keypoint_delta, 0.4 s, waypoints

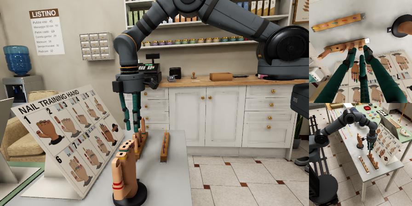R -88 244 625, 0 100 0, 39 0 -92, 28. Base. Camera 1127, -1 24 97, 100 4 0

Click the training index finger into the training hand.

R501542498500501500500501500 B500500500
